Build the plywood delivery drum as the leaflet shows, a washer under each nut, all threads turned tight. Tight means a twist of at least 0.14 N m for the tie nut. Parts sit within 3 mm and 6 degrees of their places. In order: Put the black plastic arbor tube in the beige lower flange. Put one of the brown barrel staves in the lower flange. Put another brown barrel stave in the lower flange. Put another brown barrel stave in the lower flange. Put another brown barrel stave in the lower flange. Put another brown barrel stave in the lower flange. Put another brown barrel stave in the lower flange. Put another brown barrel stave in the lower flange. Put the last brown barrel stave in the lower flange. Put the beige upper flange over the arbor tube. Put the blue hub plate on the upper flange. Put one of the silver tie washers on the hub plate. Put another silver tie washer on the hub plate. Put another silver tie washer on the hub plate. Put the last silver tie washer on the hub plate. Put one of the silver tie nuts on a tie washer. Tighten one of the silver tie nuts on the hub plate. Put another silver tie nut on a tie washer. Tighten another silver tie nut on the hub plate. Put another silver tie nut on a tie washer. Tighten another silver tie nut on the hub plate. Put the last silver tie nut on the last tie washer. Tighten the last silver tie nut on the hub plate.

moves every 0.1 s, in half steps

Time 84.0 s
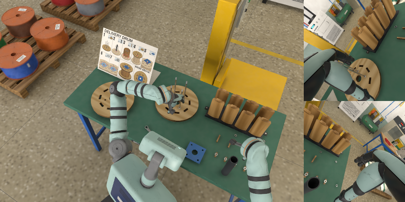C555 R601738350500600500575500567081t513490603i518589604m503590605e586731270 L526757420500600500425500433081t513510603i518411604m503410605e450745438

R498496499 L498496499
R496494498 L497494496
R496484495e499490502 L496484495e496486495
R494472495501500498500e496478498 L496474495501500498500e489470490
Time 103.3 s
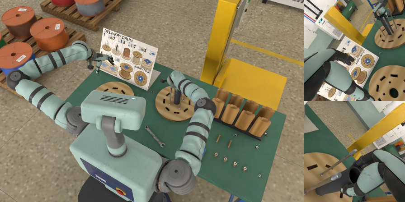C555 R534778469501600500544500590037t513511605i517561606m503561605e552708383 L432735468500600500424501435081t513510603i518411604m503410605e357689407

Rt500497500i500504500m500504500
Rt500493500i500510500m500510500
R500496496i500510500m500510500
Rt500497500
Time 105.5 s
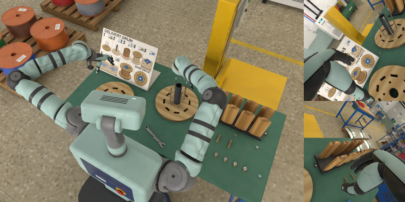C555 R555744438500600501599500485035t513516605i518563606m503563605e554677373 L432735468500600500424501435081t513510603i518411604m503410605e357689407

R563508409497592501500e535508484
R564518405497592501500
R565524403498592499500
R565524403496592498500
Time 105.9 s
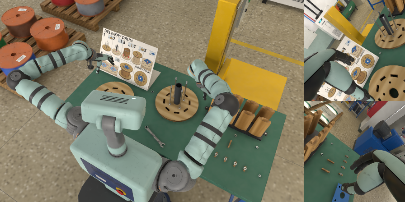C555 R569747418500600501566501425035t513516605i518563606m503563605e565679366 L433735468500600500424501435081t513510603i518411604m503410605e357689407

R564524405496592500500
R563524404497592501500
R563526404499592502500
R564526405500592500500
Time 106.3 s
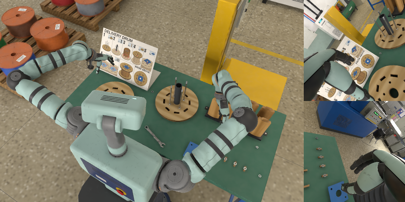C555 R583753398500600501502501400035t513516605i518563606m503563605e580684353 L433735468501600500424501435081t513510603i518411604m503410605e357689407

R565524403498592499500
R564524405497590501500
R562524406499590502500
R559522411500584500500
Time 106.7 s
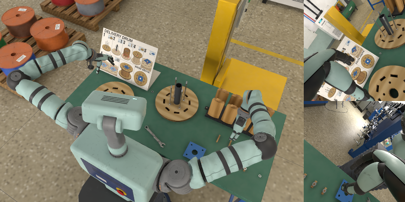C555 R597759377500600500436500423035t513516605i518563606m503563605e593692331 L433735468500600500424501435081t513510603i518411604m503410605e357689407

R553518419498576499500
R540514435498562499500
R528510454500544500500
R517504475500524500500
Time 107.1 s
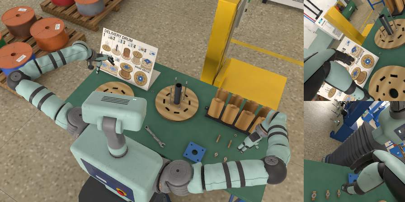C555 R606763363500600500408500461035t513516605i518563606m503563605e596696314 L433735467500600501424501435081t513510603i518411604m503410605e357689407

R505500491500510500500
R498498499
hold
hold
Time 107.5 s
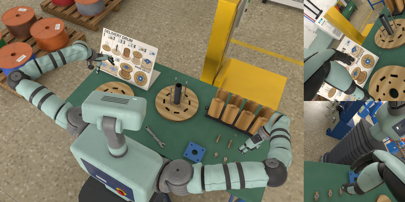C555 R607763362500600500406500466035t513516605i518563606m503563605e596696313 L433735468500600500424501435081t513510603i518411604m503410605e357689407

hold
hold
hold
R498498499
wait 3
B500499504
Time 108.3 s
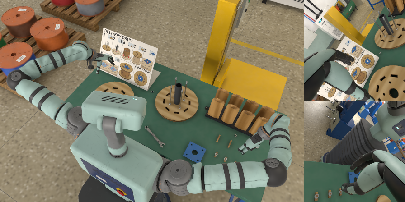C555 R607763362500600500406500465035t513516605i518563606m503563605e596696313 L433735468500600500424501435081t513510603i518411604m503410605e357689407

B500495513
B501491525
B501488537
B501484548
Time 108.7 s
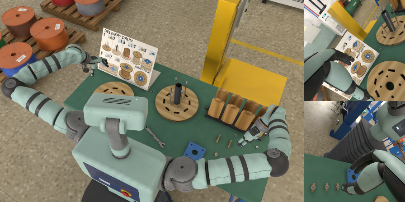C555 R608763373500600500410500457035t513516605i518563606m503563605e600696321 L424735462500600500430501428081t513510603i518411604m503410605e356689397

B502480557
B503478564
B503476570
B503475573
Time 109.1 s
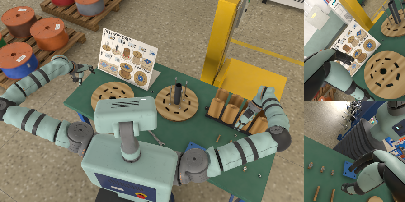C555 R607763394500600500419500442035t513516605i518563606m503563605e609696344 L411735450500600501444501417081t513510603i518411604m503410605e354689371

B503474575
R499498497 B503475575
B503476573
B502477569
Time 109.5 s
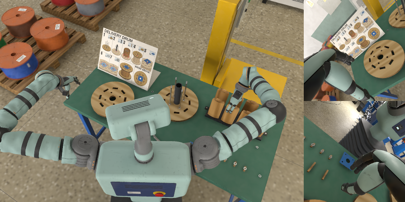C555 R599763424500600500436500423035t513516605i518563606m503563605e614696373 L395735428500600501467501406081t513510603i518411604m503410605e359689341

B502478562
B502481554
B502485545
B501489534
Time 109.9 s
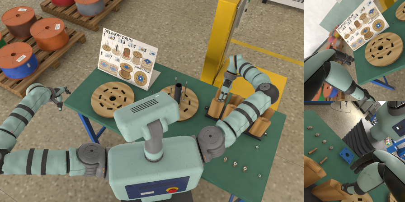C555 R591763441500600500449500414035t513516605i518563606m503563605e613696394 L389735413500600501482501402081t513510603i518411604m503410605e368689320

B500492522
B500496510
hold
hold
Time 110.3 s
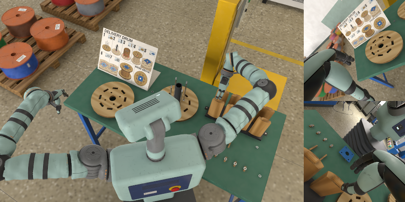C555 R589763443500600500452500412035t513516605i518563606m503563605e612696399 L388735410500600501485501401081t513510603i518411604m503410605e370689314

hold
hold
hold
hold
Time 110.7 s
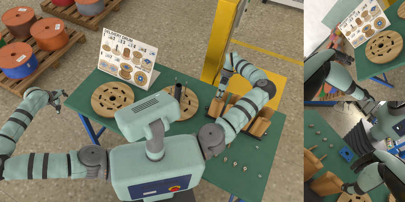C555 R589763443500600500452500412035t513516605i518563606m503563605e612696399 L388735410500600501485501401081t513510603i518411604m503410605e370689315

hold
hold
R499510497
R500522496500502500500
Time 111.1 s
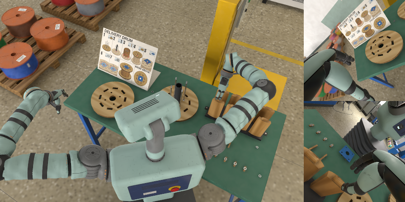C555 R589765443500600500451500413035t513516605i518563606m503563605e612697399 L388735410500600501485501401081t513510603i518411604m503410605e370689315

R502524496
R501520498
R501512498
hold
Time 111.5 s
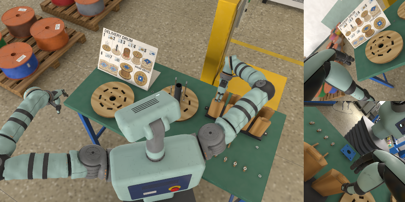C555 R589769443500600500451500413035t513516605i518563606m503563605e612699400 L388735410500600501485501401081t513510603i518411604m503410605e370689315

hold
hold
R503512495
R507528495
R507534495
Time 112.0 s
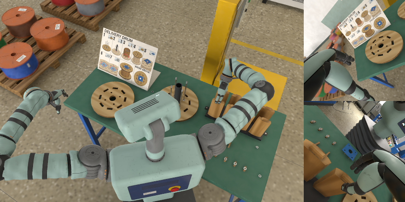C555 R590774443500600500451500413035t513516605i518563606m503563605e612700400 L388735410500600501485501401081t513510603i518411604m503410605e370689315

R505532496
R504528497
R501522498
R499512497
